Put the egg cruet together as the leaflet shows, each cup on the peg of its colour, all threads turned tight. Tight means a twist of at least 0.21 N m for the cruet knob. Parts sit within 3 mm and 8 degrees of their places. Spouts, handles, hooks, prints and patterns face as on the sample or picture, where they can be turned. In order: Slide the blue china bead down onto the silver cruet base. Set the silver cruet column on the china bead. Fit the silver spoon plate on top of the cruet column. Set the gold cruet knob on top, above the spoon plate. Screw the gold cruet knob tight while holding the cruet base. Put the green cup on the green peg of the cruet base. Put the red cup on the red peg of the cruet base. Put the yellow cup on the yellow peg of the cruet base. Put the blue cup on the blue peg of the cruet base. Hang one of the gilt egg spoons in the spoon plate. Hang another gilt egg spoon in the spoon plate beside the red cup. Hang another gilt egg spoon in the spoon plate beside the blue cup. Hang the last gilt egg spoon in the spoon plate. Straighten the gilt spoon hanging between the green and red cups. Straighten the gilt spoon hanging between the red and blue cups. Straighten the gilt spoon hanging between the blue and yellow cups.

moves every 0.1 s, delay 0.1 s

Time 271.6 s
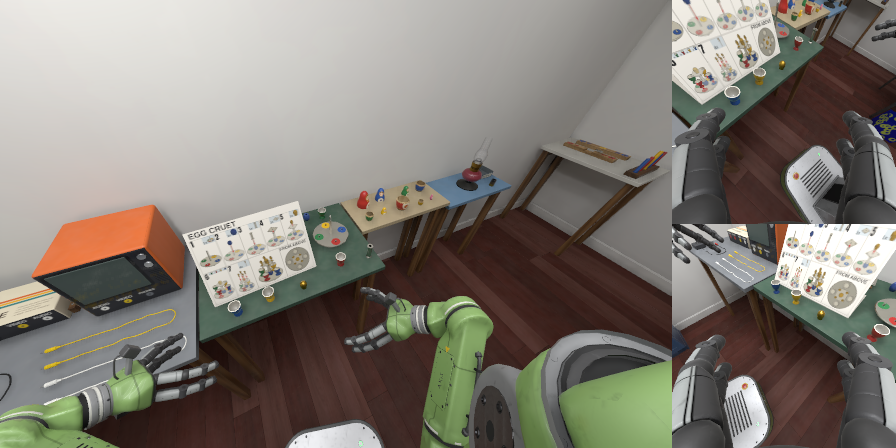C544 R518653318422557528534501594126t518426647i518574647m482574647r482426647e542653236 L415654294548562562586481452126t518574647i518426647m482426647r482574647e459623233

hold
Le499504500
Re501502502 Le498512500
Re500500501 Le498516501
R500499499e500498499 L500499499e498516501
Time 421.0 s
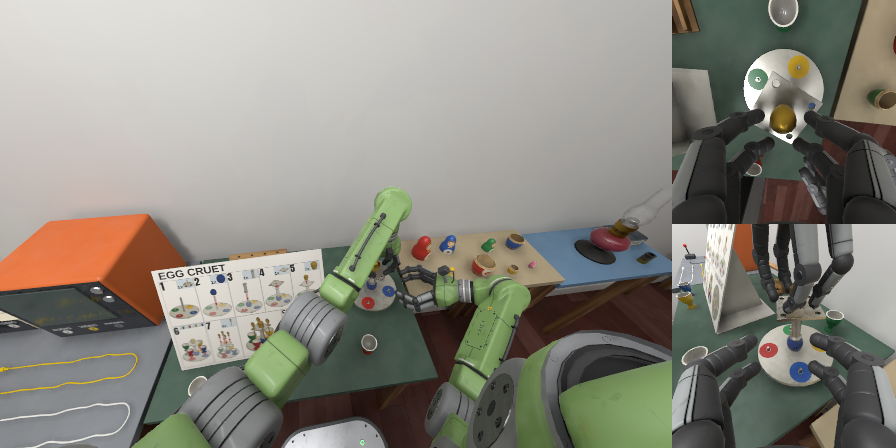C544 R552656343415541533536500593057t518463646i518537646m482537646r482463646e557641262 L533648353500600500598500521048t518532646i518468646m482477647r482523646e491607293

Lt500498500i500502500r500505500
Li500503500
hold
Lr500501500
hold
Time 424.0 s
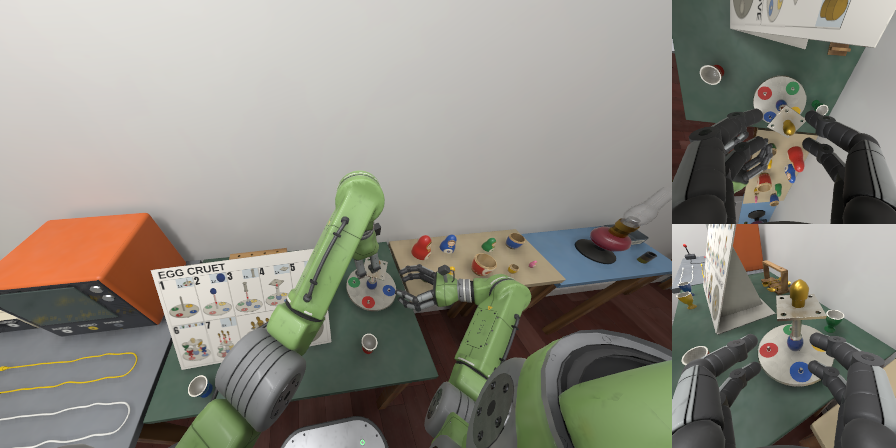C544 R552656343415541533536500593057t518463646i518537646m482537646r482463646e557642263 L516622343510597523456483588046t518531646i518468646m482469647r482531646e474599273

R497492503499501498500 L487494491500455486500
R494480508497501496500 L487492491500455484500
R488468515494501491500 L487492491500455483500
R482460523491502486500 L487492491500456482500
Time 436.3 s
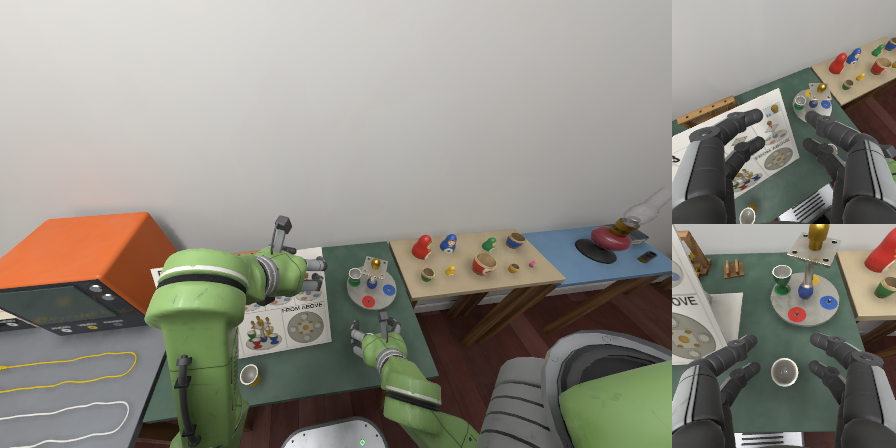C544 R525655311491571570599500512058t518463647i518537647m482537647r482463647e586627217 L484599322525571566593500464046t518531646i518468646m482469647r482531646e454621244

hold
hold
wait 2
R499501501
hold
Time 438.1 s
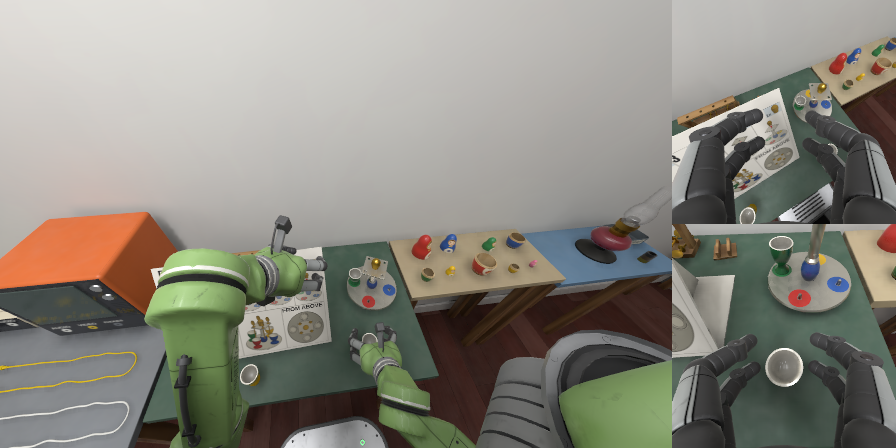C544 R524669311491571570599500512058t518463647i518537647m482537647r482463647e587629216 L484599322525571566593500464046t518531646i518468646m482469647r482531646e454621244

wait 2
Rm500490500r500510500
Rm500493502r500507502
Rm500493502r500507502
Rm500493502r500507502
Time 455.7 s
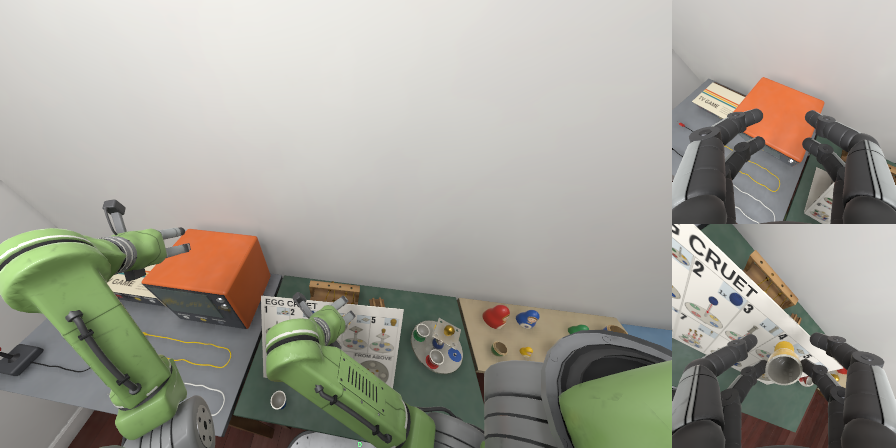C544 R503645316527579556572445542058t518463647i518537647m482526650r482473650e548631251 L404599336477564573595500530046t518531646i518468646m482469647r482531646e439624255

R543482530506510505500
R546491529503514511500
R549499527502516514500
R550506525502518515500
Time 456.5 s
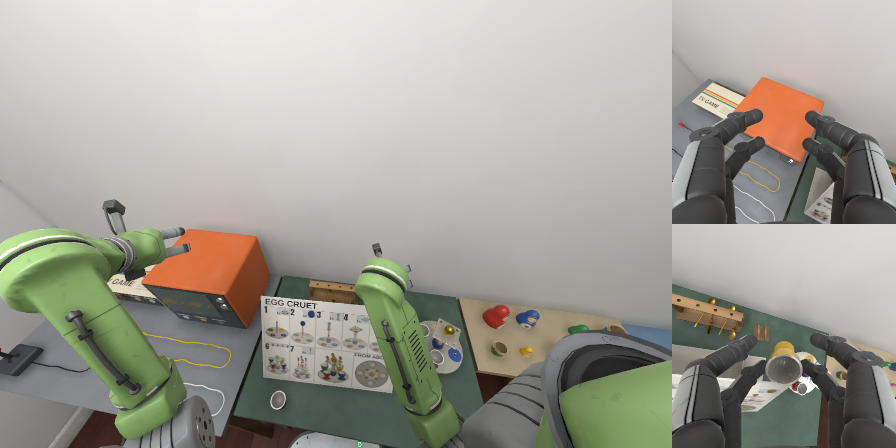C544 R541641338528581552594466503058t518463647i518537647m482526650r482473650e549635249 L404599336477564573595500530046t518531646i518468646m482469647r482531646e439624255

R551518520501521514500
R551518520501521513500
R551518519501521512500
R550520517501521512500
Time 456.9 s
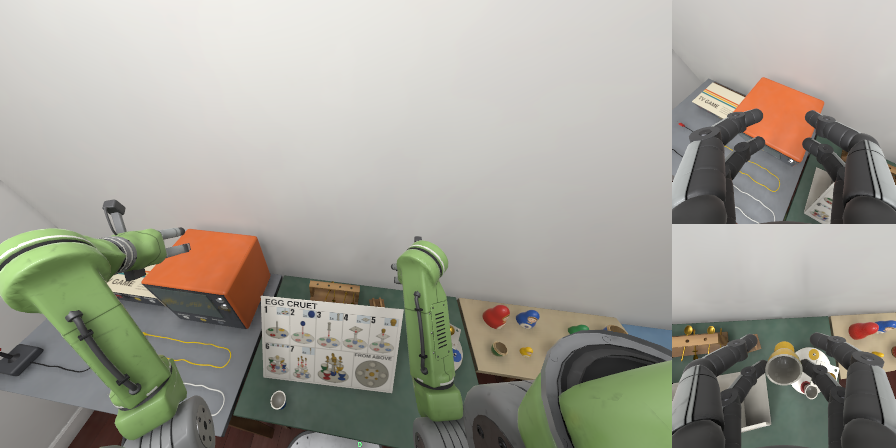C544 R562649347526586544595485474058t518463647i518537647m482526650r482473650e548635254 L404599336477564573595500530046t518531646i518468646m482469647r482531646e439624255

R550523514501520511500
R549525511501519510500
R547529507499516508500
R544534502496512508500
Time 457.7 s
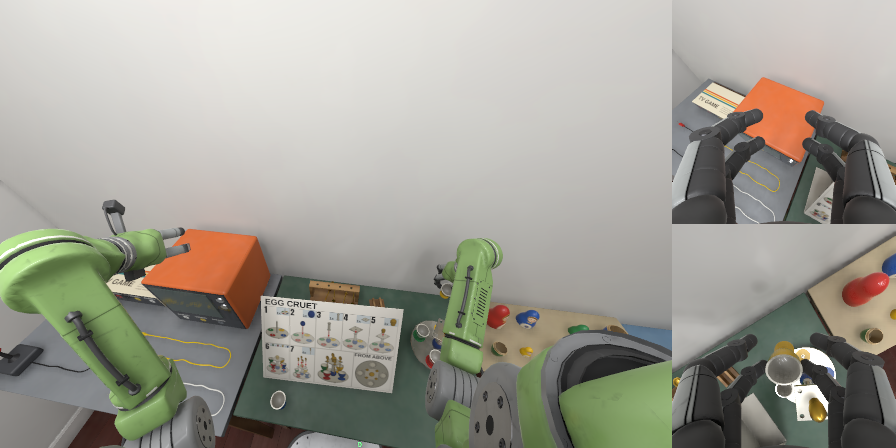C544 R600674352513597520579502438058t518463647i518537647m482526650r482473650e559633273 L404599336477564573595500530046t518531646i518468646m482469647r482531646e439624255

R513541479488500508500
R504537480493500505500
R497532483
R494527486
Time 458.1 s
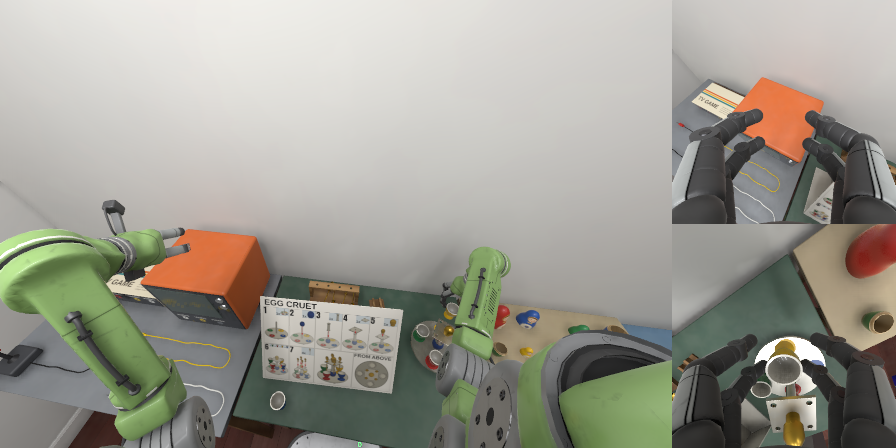C544 R605692344500600501578501438058t518463647i518537647m482526650r482473650e564633277 L404598336477564573595500530046t518531646i518468646m482469647r482531646e438624254

R493521489
R495515492
R497510495
R499506497
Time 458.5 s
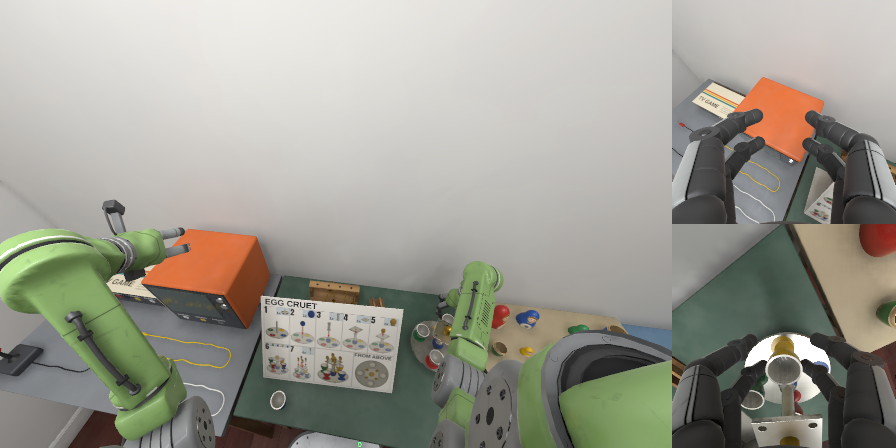C544 R604702340500600501578500438058t518463647i518537647m482526650r482473650e563637274 L404598336477564573595500530046t518531646i518468646m482469647r482531646e439624255

R499502498
hold
hold
hold
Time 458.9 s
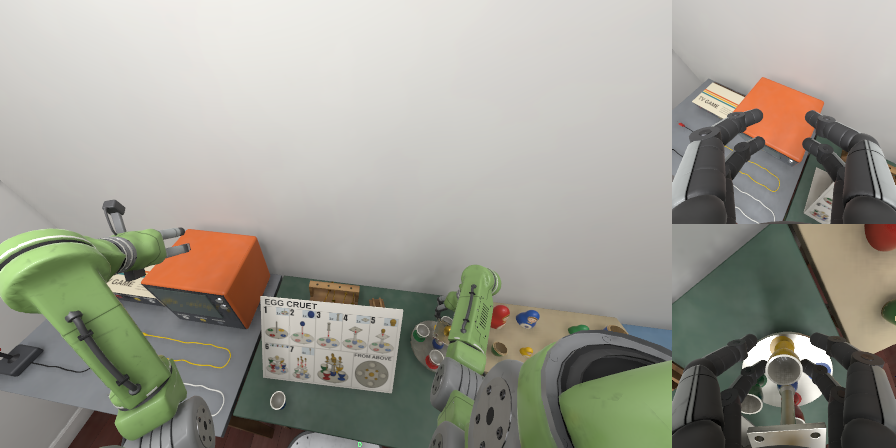C544 R603704339500600501578500438058t518463647i518537647m482526650r482473650e562638273 L404598336477564573595500530046t518531646i518468646m482469647r482531646e439624255

hold
hold
R500499500
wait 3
R497501499
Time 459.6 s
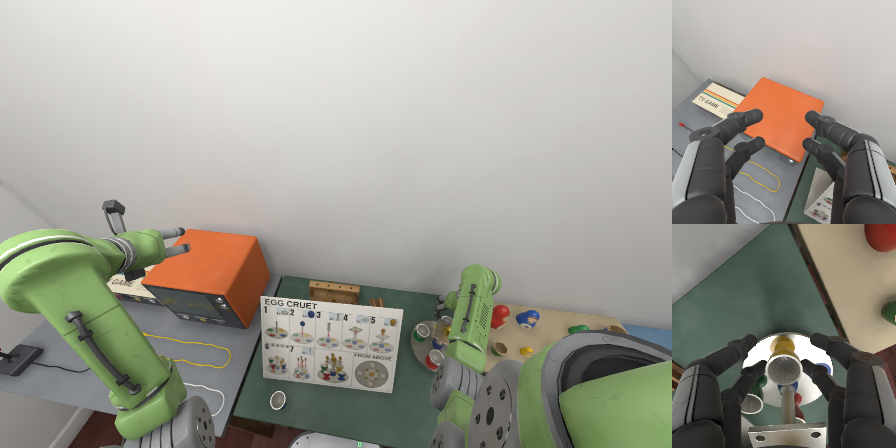C544 R603704339500600501578500438058t518463647i518537647m482526650r482473650e562637273 L404599336477564573595500530046t518531646i518468646m482469647r482531646e439624255

R495504499
R496506499500499500500
R499506499
R500505499
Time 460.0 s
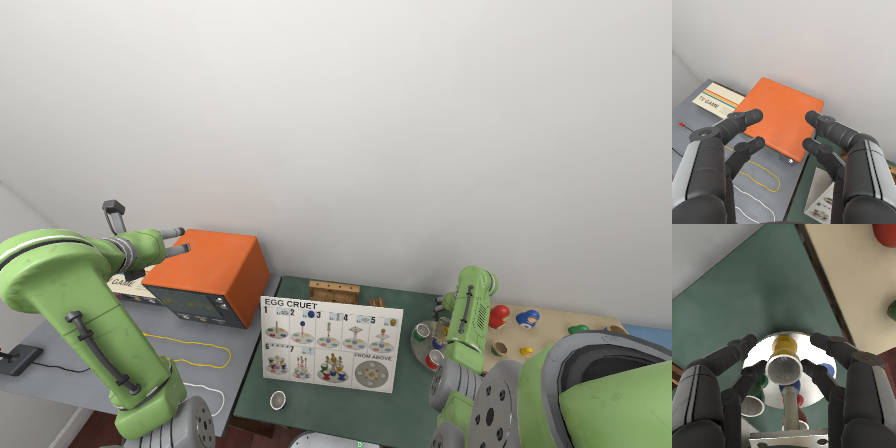C544 R602706339500600500579500438058t518463647i518537647m482526650r482473650e562638273 L404599336477564573595500530046t518531646i518468646m482469647r482531646e439624255

R500504499
hold
hold
hold
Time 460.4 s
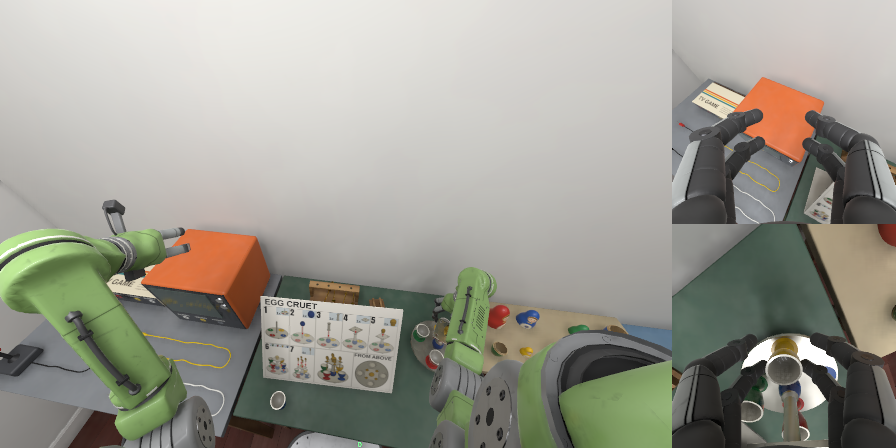C544 R602708339500600501579500438058t518463647i518537647m482526650r482473650e562638273 L404598336477564573595500530046t518531646i518468646m482469647r482531646e439624255

Rm500494499r500506499
Rm500499500r500501500
Rt500499500i500501500m500501500r500499500
Rt500498500i500502500m500502500r500498500
Rt500497500i500503500m500502499r500498499
R500498500t500496500i500504500m500503499r500497499
R502488503t500495500i500505500m500505498r500495498
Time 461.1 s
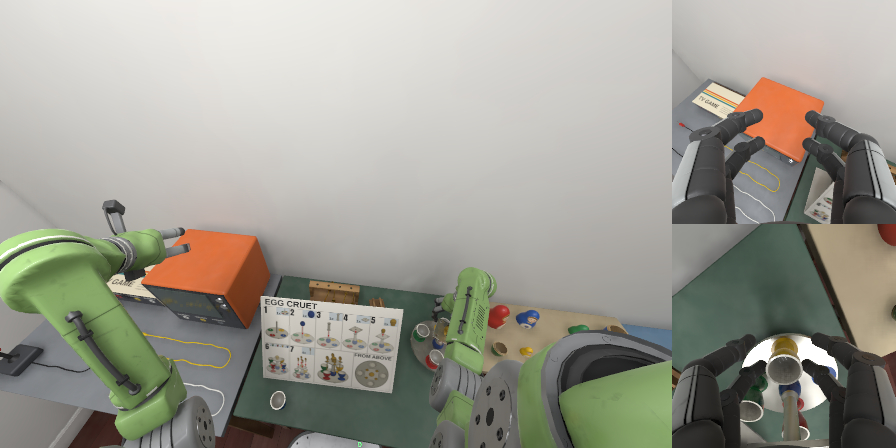C544 R602707339500600501579500438062t518461647i518539647m482529650r482471650e562638273 L404599336477564573595500530046t518531646i518468646m482469647r482531646e439624255

R504476507t500498500i500503500m500507498r500493498
R505463511t500501500i500499500m500509498r500492498
R502455514t500504500i500497500m500506498r500495498
R489454514501498501500t500505500i500496500m500503499
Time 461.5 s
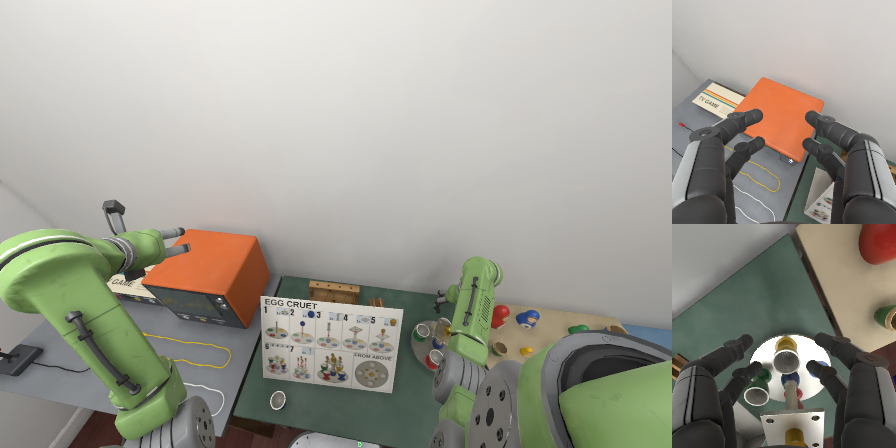C544 R603696343500600501579500438067t518459647i518542647m482536648r482464648e563635276 L404599336477564573595500530046t518531646i518468646m482469647r482531646e439624255

R474458512501495502500i500496500m500500499
R463461510501492503500
R458463509501491504500
R456465507502490505500
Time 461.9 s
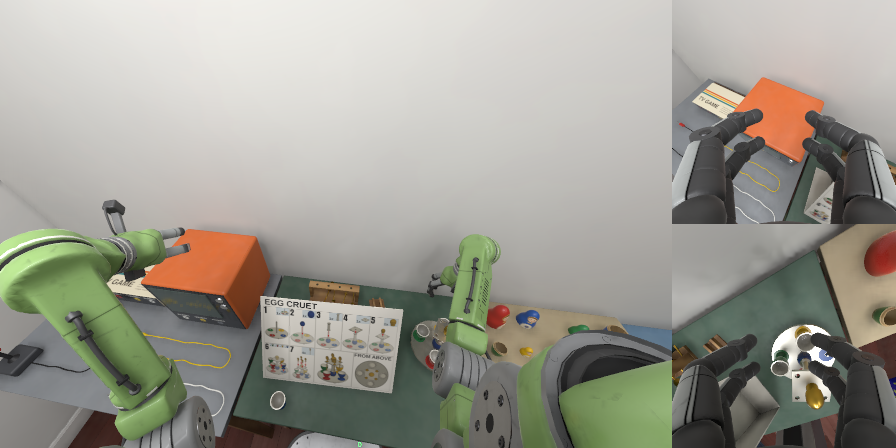C544 R592678348498600503584503445059t518463647i518538647m482537646r482462647e561628278 L404598336477564573595500530046t518531646i518468646m482469647r482531646e439624255

R455465505502490506500r500501500
R454466503503489506500
R453468502503488506500
R452469500504487506500
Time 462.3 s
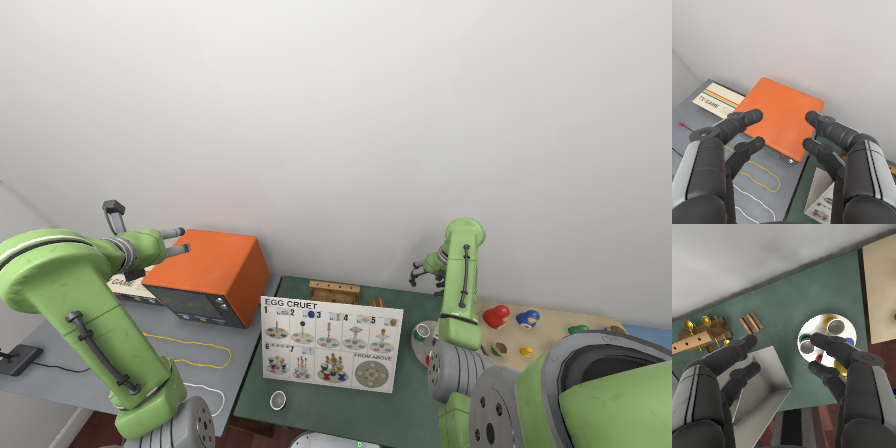C544 R573664351490599506590511459058t518463647i518537647m482537646r482463647e557622276 L404599336477564573595500530046t518531646i518468646m482469647r482531646e439624255

R451469498504486506500e490492496
R450471495505485506500e491498496
R450473493505485507500e491498494
R450475490506485507500e491496491
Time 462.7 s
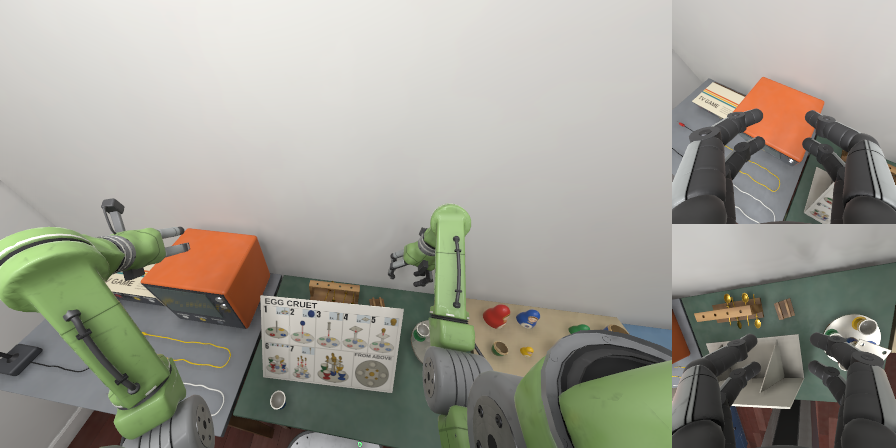C544 R552650350482598510596520479058t518463647i518537647m482537646r482463647e552617274 L404598336477564573595500530046t518531646i518468646m482469647r482531646e439623255

R450476487506484506500e491498489
R449479484507484506500e492501487
R448481482507484507500e493504486
R449484479507484507500e493507486
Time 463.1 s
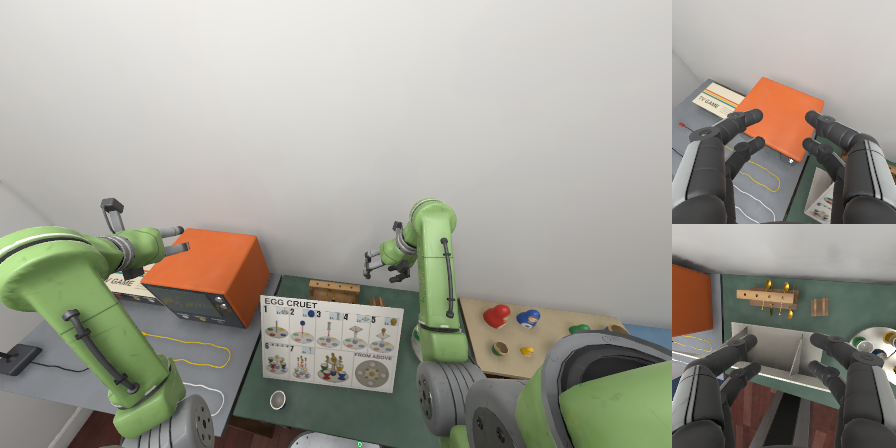C544 R531640345471595514596528503058t518463647i518537647m482537646r482463647e549616269 L404597336477564573595500530046t518531646i518468646m482469647r482531646e439623255

R449485477508485506500e497504493 Le501498498
R450489474509485505500
R451492471509485505500
R451498469509484506500
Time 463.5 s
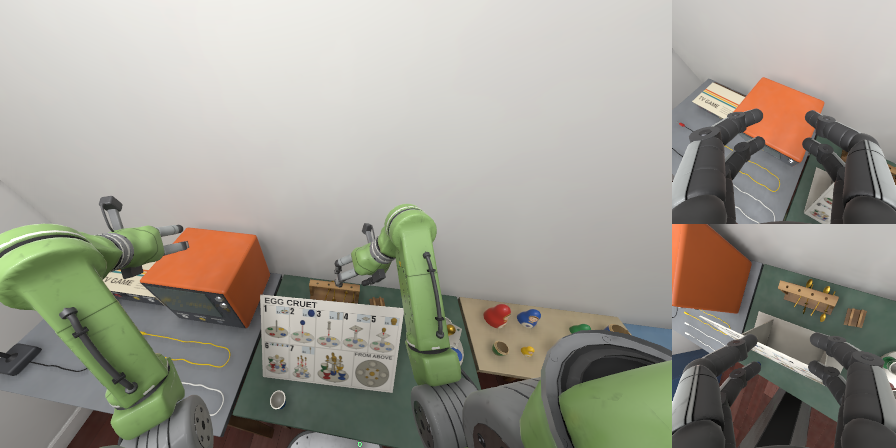C544 R509634336462591518590533528058t518463647i518537647m482537646r482463647e546619262 L404597336477564573595500530046t518531646i518468646m482469647r482531646e439622255

R452502468510484506500
R454508467512484506500
R456514466512484505500
R459520465513484505500
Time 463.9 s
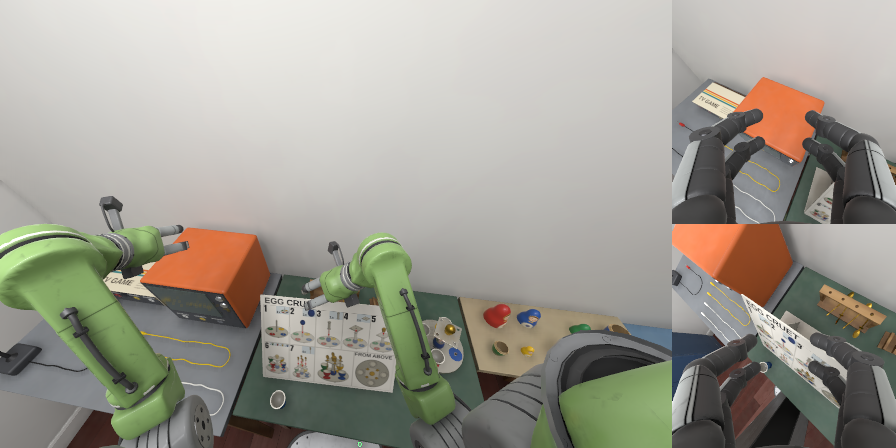C544 R489635323451584523579532552058t518463647i518537647m482537646r482463647e546627255 L404597336477564573595500530046t518531646i518468646m482469647r482531646e439622255

R462526465513484505500
R467532465513485505500
R471537466513486504500
R475541468513488504500
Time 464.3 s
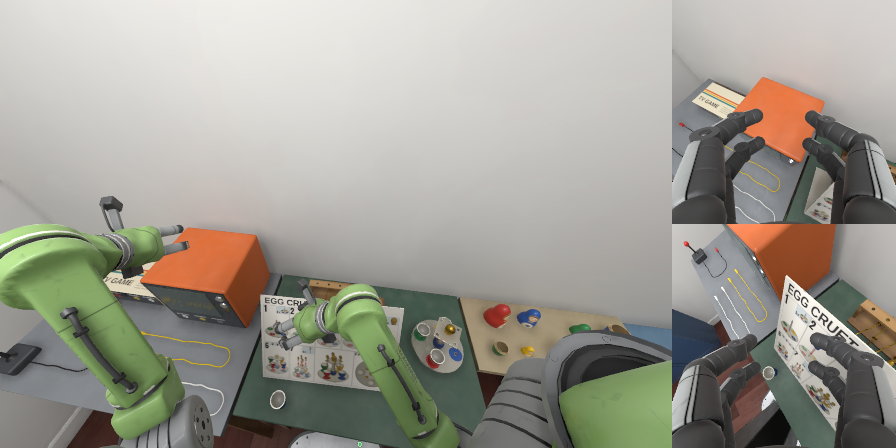C544 R473647309441577526563524573058t518463647i518537647m482537646r482463647e553638245 L404597336477564573595500530046t518531646i518468646m482469647r482531646e439622255

R478543469513489504500
R481546470512490503500
R484548471511491502500
R487550473509492502500
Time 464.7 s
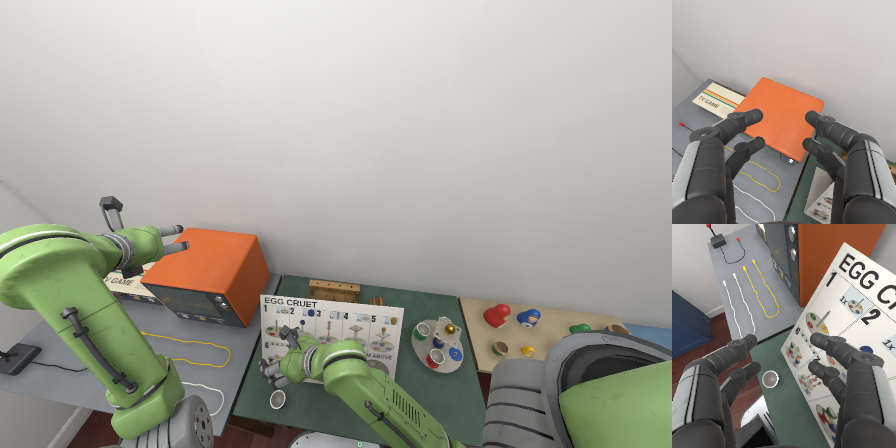C544 R464665297434569529551512585058t518463647i518537647m482537646r482463647e566643239 L404597336477564573595500530046t518531646i518468646m482469647r482531646e439622255

R490550474508493502500
R492546477507494502500
R494541480506495502500
R496531485504497501500
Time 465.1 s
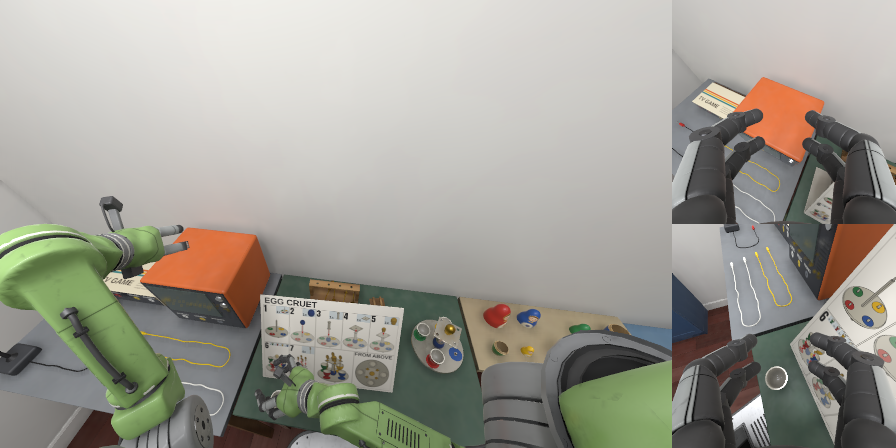C544 R459685287430565530542503591058t518463647i518537647m482537646r482463647e574645240 L404597336477564573595500530046t518531646i518468646m482469647r482531646e439622255

R498520490503498501500
R499512494
R500507496
hold
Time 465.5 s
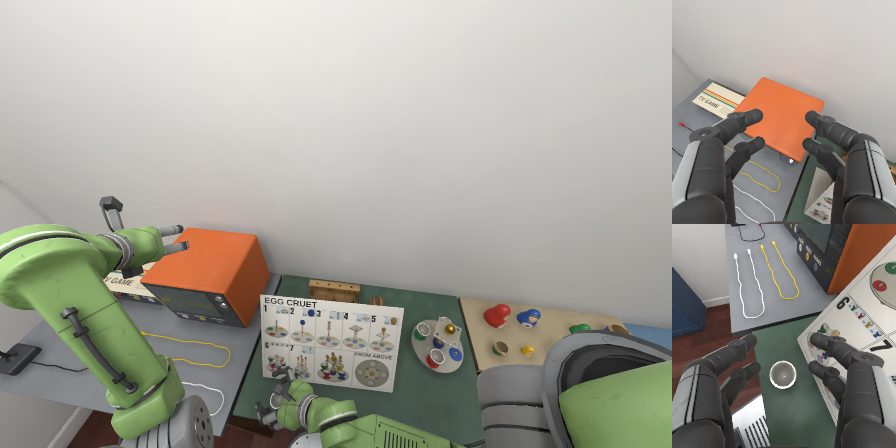C544 R458693283429563531540500592058t518463647i518537647m482537646r482463647e576645243 L404597336477564573595500530046t518531646i518468646m482469647r482531646e439622255

R500500499
hold
hold
R500509499
R500519499
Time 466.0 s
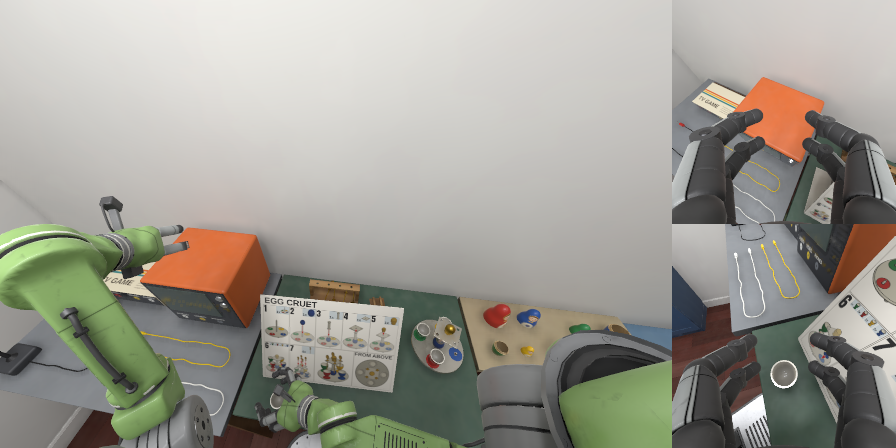C544 R458693283428563531540500592058t518463647i518537647m482537646r482463647e576646243 L404597336477564573595500530046t518531646i518468646m482469647r482531646e439622255

R500524499
R500524499
R500520499
R500515499
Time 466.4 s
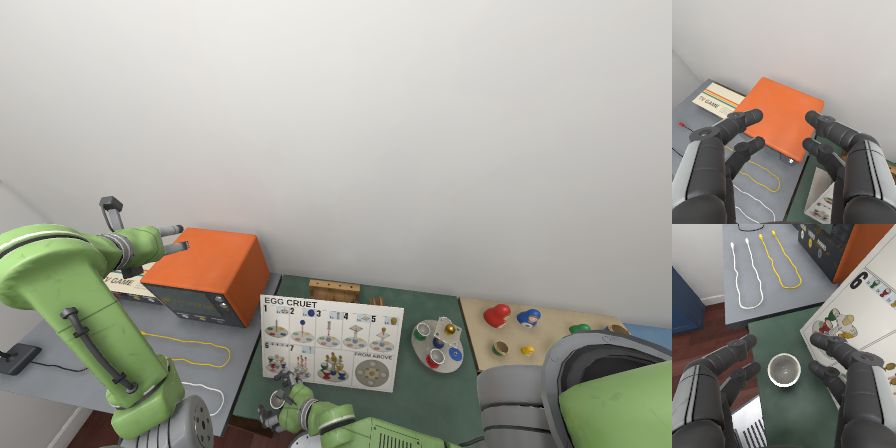C544 R457703283429563531540500592058t518463647i518537647m482537646r482463647e575647243 L404597336477564573595500530046t518531646i518468646m482469647r482531646e439622255

R500509499
R500505499
R501503499
hold
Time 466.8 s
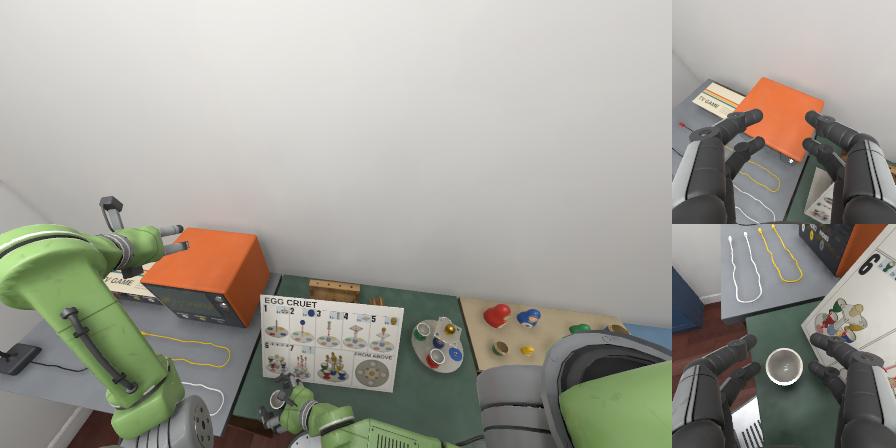C544 R457707283428563531540500592058t518463647i518537647m482537646r482463647e574648244 L404597336477564573595500530046t518531646i518468646m482469647r482531646e439622255

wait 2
Rm500491501r500510501
Rm500494502r500506502
Rm500494502r500506502
Rm500493501r500508501
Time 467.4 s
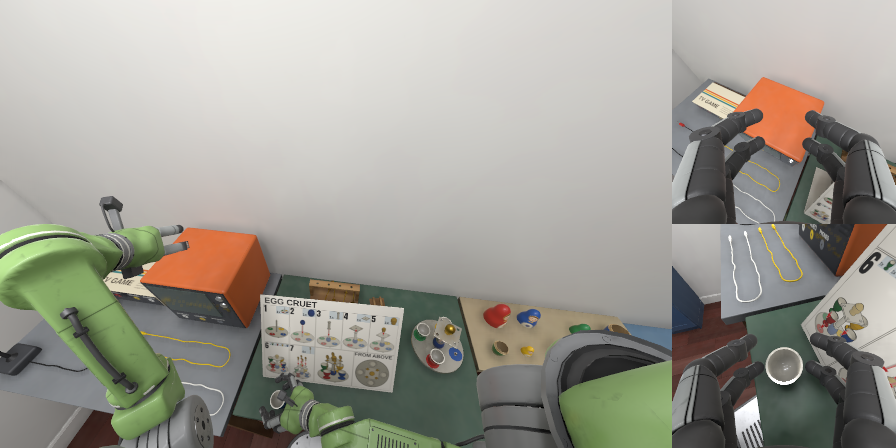C544 R457707283429563531540500592058t518463647i518537647m482532647r482469648e574648244 L404597336477564573595500530046t518531646i518468646m482469647r482531646e439622255

Rm500491501r500509501
Rm500491500r500510500
Rm500490500r500511499
Rm500489499r500512498
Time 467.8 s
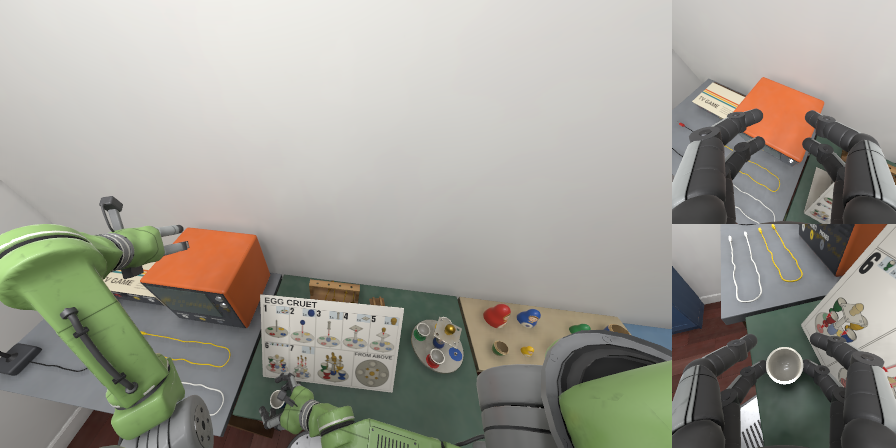C544 R457707283428563531540500592058t518463647i518537647m482527649r482473650e574648244 L404597336477564573595500530046t518531646i518468646m482469647r482531646e439622255

hold
hold
Rm500489498
hold
R501501499
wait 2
R501489500
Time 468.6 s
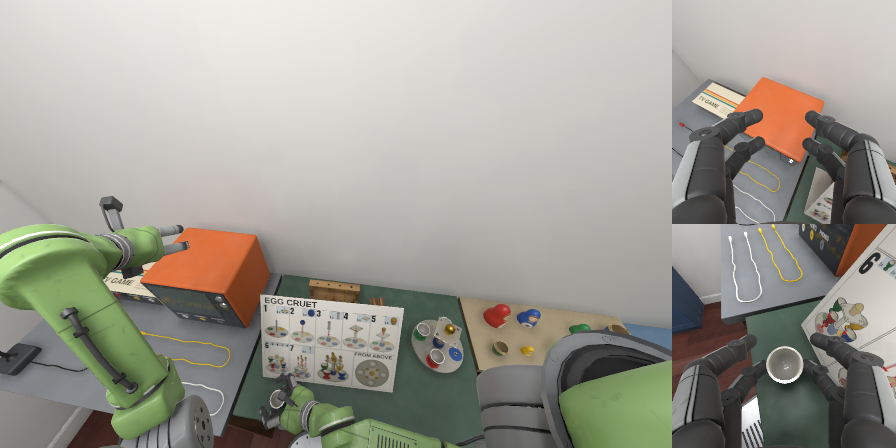C544 R457707283428563531540500592058t518463647i518537647m482527650r482474650e574648244 L404597336477564573595500530046t518531646i518468646m482469647r482531646e439622255

R501475500
R500460500
R501451501
R506448507499500503500
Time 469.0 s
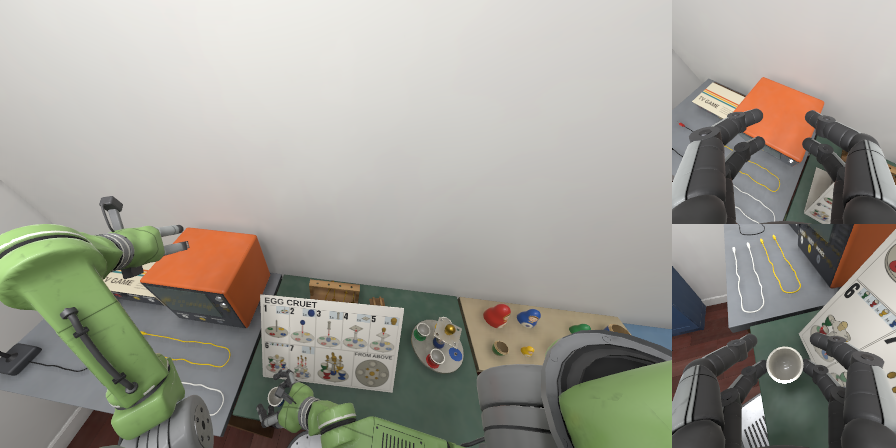C544 R458695283429563531540500592058t518463647i518537647m482527650r482474650e576646243 L404597336477564573595500530046t518531646i518468646m482469647r482531646e439622255

R511450515496501506500
R517454523493502510500
R521457528491503514500
R523459530489503517500
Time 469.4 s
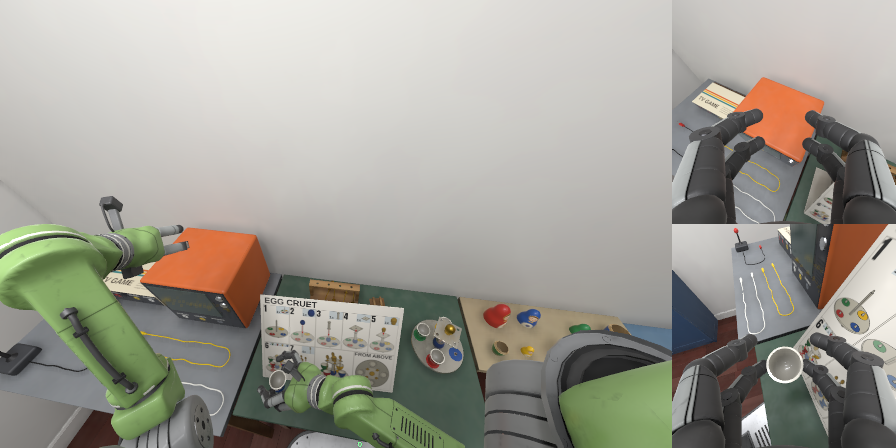C544 R463675290423557528541511591058t518463647i518537647m482527650r482474650e578642235 L404597336477564573595500530046t518531646i518468646m482469647r482531646e439622255

R522459530487503519500
R522459530485502521500
R523459531484501522500
R526460532483500522500
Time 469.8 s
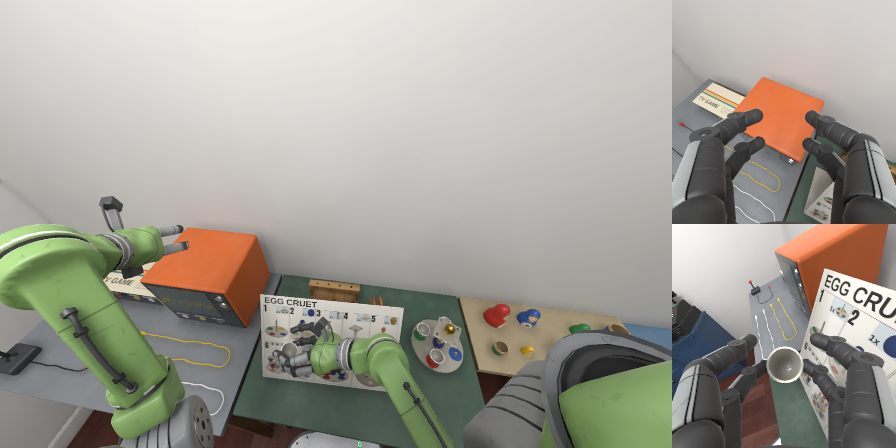C544 R472657303410538521537540584058t518463647i518537647m482527650r482474650e565642222 L404597336477564573595500530046t518531646i518468646m482469647r482531646e439622255

R529462531481498522500
R534465530481497521500
R538468529481496519500
R543471527484496516500
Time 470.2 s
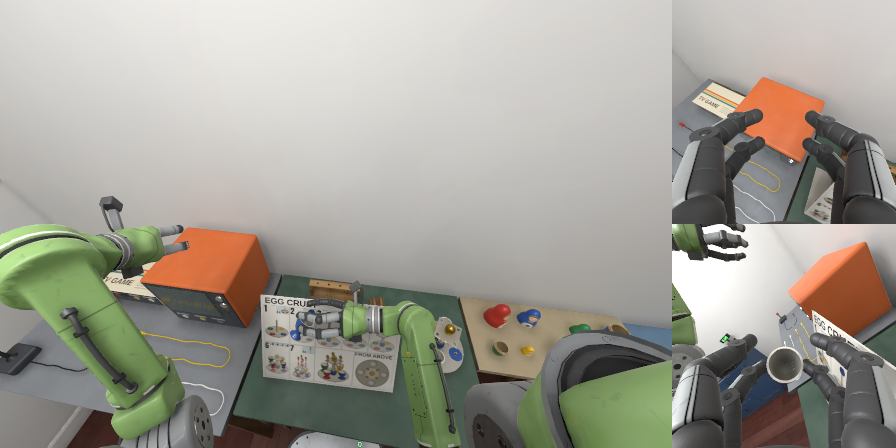C544 R486641315402513512518569570058t518463647i518537647m482527650r482474650e549645230 L404597336477564573595500530046t518531646i518468646m482469647r482531646e439622255

R546475524490498512500
R549480520504504503500
R551485516517511495500
R553490512525516489500
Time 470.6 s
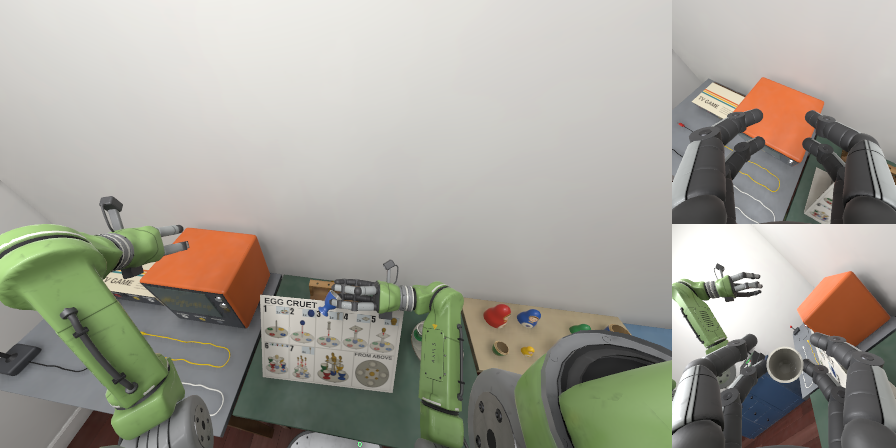C544 R506631325401503513511572568058t518463647i518537647m482527650r482474650e546646244 L404597336477564573595500530046t518531646i518468646m482469647r482531646e439622255

R553495508529517485500
R553500505530517481500
R553505502530517479500
R552509499529517476500
